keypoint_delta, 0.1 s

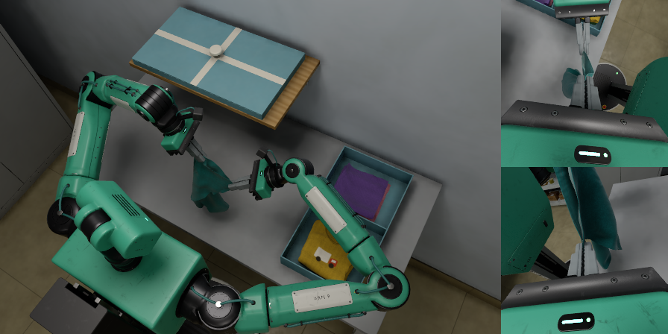R -140 1149 609, -90 43 5, 13 16 98, 2. L -218 1030 639, 41 89 -20, -34 -6 -94, 2. Base. Camera 1452, -7 86 50, 100 8 0

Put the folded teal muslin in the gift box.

R500497501501504505500502496 L499500501500500505497499497 B500500500
